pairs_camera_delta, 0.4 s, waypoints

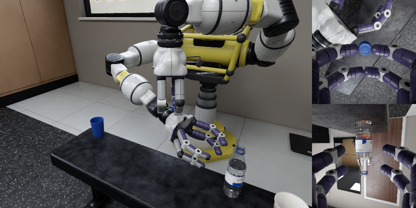R 222 195 768, 64 54 -55, 75 -28 60, 92, tips 29 -58 234, 29 59 235, -29 59 235, -29 -59 235. L 47 24 725, 1 91 42, 1 42 -91, 26, tips 29 27 211, 29 -24 211, -29 -13 206, -29 12 207. Camera 1070, -1 -90 -43

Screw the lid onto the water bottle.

R: position x=+46 y=+40 z=-39 rotation rx=-0.1 ry=+0.4 rz=+0.0 grip=-9 thumb thumb_x=+0 thumb_y=+4 thumb_z=+0 index index_x=+0 index_y=-6 index_z=+0 middle middle_x=+0 middle_y=-6 middle_z=+0 ring ring_x=+0 ring_y=+6 ring_z=+0 | L: position x=+0 y=+0 z=+0 rotation rx=+0.0 ry=+0.0 rz=+0.1 grip=-15 thumb thumb_x=+0 thumb_y=-7 thumb_z=-3 index index_x=+0 index_y=+11 index_z=-5 middle middle_x=+0 middle_y=+0 middle_z=+0 ring ring_x=+0 ring_y=+0 ring_z=+0
